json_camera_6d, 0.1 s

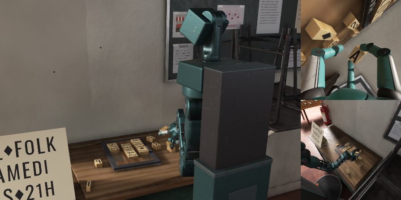R 92 185 1763, -44 21 87, -48 -88 -3, 51, tips 0 -31 152, 31 18 152, -30 18 152. Base. Camera 765, 1 -96 -28
{"arm": {"position": [0.092, 0.185, 1.763], "rotation": [-0.758, 0.431, -0.489, -0.479, -0.877, -0.031], "gripper": 0.051, "thumb": [0.000, -0.031, 0.152], "index": [0.031, 0.018, 0.152], "middle": [-0.030, 0.018, 0.152]}, "base": [0.000, 0.000, 0.000]}

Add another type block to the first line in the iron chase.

{"arm": {"position": [0.076, 0.187, 1.748], "rotation": [-0.460, 0.739, -0.492, -0.751, -0.620, -0.228], "gripper": 0.037, "thumb": [0.000, -0.031, 0.152], "index": [0.027, 0.016, 0.152], "middle": [-0.027, 0.015, 0.152]}, "base": [0.000, 0.000, 0.000]}
